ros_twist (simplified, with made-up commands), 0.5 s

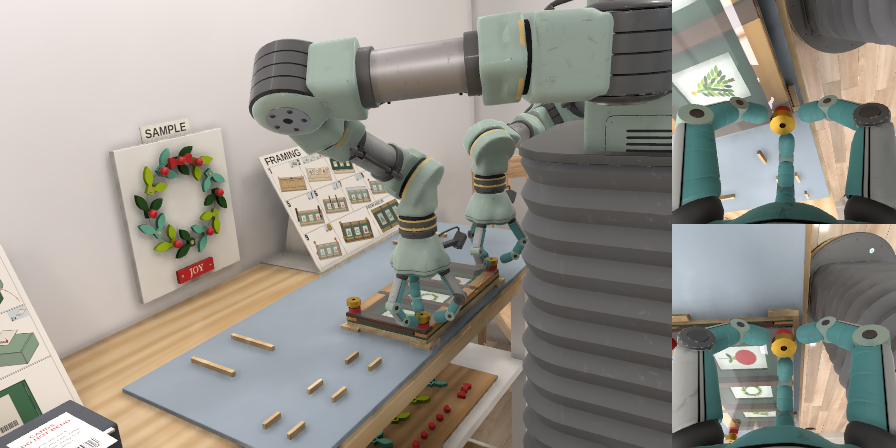R 344 -136 52, 0 1 -100, -84 55 1, 34, tips 0 -25 132, 23 9 132, -21 14 132. L 345 142 51, -1 0 -100, -98 -19 1, 34, tips 0 25 132, 21 -14 132, -23 -10 132. Base. Camera -101 921 492, 59 -76 -28, -80 -59 -9

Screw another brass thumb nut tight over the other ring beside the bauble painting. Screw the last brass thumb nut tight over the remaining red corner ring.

right_twist: {linear: {x: 0.000, y: -0.002, z: 0.022}, angular: {x: 0.00, y: 0.00, z: 0.00}}
right_gripper: {position: 0.038}
right_thumb: {thumb_x: 0.000, thumb_y: -0.005, thumb_z: 0.000}
right_index: {index_x: 0.003, index_y: 0.004, index_z: 0.000}
right_middle: {middle_x: -0.005, middle_y: 0.001, middle_z: 0.000}
left_twist: {linear: {x: 0.000, y: 0.000, z: 0.022}, angular: {x: 0.00, y: 0.00, z: 0.00}}
left_gripper: {position: 0.038}
left_thumb: {thumb_x: 0.000, thumb_y: 0.006, thumb_z: 0.002}
left_index: {index_x: 0.006, index_y: 0.000, index_z: 0.000}
left_middle: {middle_x: -0.002, middle_y: -0.003, middle_z: 0.000}
cmd_vel: {linear: {x: 0.000, y: 0.000}, angular: {z: 0.000}}
